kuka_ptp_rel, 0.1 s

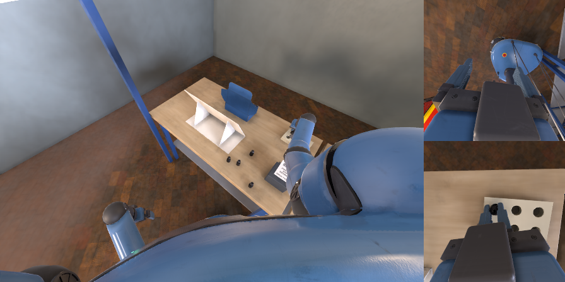R joints 50 40 44 1 -55 -3, 517 -738 71, 32 -36 -87, -75 -66 0, 17. L joints 19 -25 126 0 -102 -19, 269 282 49, 0 0 -100, 0 -100 0, 94. Torso joints 725. Base. Head -17 56. Camera 98 -21 839, 53 -16 -83, -29 -96 0

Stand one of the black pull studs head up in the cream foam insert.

R: PTP_REL {A1 0.03, A2 0.98, A3 -3.09, A4 0.06, A5 2.02, A6 -0.10}
R: GRIP(0.0)
L: PTP_REL {A1 -0.38, A2 0.07, A3 -0.01, A4 -0.08, A5 -0.09, A6 0.36}
